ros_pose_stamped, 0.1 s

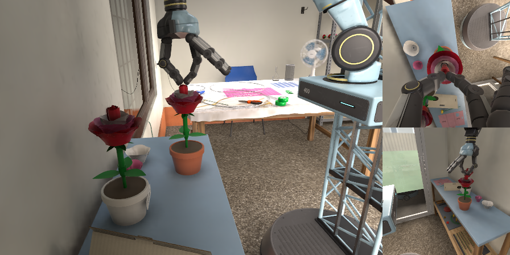R 637 50 1100, -6 2 -100, -94 34 6, 0, tips 0 -14 176, 30 124 157, 0 9 179, -30 125 157. Camera 721 787 1213, -13 -93 -34, -99 15 -4
pose: {position: {x: 0.6371, y: 0.0500, z: 1.1000}, orientation: {x: 0.575, y: -0.817, z: -0.026, w: 0.018}}
gripper: {position: 0.0000}
thumb: {thumb_x: 0.0000, thumb_y: -0.0138, thumb_z: 0.1756}
index: {index_x: 0.0303, index_y: 0.1245, index_z: 0.1570}
middle: {middle_x: 0.0000, middle_y: 0.0089, middle_z: 0.1787}
ring: {ring_x: -0.0303, ring_y: 0.1246, ring_z: 0.1570}

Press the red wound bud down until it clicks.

pose: {position: {x: 0.6372, y: 0.0500, z: 1.0939}, orientation: {x: 0.575, y: -0.817, z: -0.026, w: 0.017}}
thumb: {thumb_x: 0.0000, thumb_y: -0.0128, thumb_z: 0.1746}
index: {index_x: 0.0303, index_y: 0.1243, index_z: 0.1570}
middle: {middle_x: 0.0000, middle_y: 0.0029, middle_z: 0.1757}
ring: {ring_x: -0.0303, ring_y: 0.1241, ring_z: 0.1578}
